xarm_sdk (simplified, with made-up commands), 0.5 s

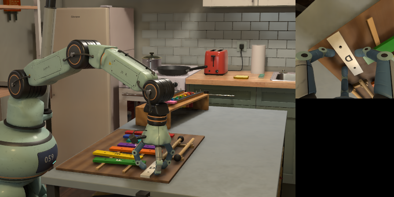R 595 -258 13, -5 -1 -100, -47 88 2, 53, tips 0 -35 136, 30 18 136, -30 17 136. Base. Camera 995 -1483 483, -32 93 -19, 95 32 -1
arm.set_servo_cartesian([594.7, -257.9, 13.3, 178.9, -2.8, -151.8])
arm.set_gripper_position(320)
arm.move_thumb(0.0, -34.8, 135.8)
arm.move_index(30.3, 17.5, 136.1)
arm.move_middle(-29.9, 17.0, 135.5)
base.move(0.0, 0.0, 0.0)

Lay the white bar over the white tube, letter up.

arm.set_servo_cartesian([594.8, -258.1, 7.9, 178.9, -2.8, -151.8])
arm.set_gripper_position(263)
arm.move_thumb(0.0, -30.3, 134.1)
arm.move_index(25.6, 14.7, 134.4)
arm.move_middle(-25.3, 14.6, 133.3)
base.move(0.0, 0.1, 0.0)
